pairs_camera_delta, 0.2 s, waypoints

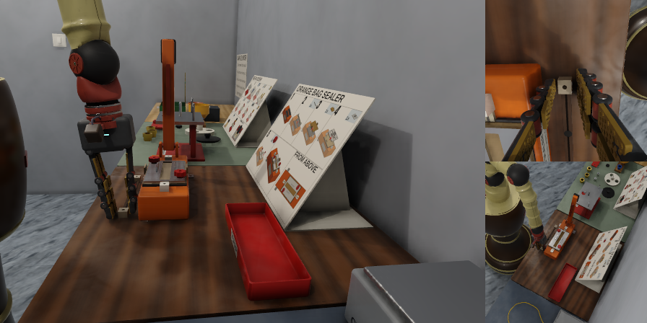R -247 87 681, 6 95 30, -98 11 -14, 29. Base. Camera 312, 5 -96 -28

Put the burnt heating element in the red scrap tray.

position x=+0 y=+0 z=+1 rotation rx=-0.3 ry=-0.3 rz=+0.3 grip=-21 | base forward=+0 left=+0 turn_left=+0.0
